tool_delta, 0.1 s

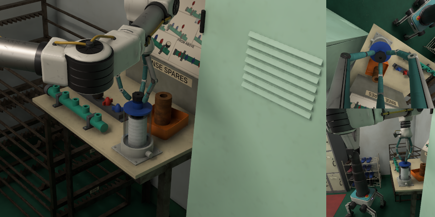R -38 756 1360, 0 100 0, -68 0 73, 41, tips 0 -27 199, 22 13 199, -23 13 200. Base. Camera 951, 2 50 86, 100 -5 0

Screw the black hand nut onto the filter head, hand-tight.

R500500500500500435503t500499500i502501500m498501500 B500500500
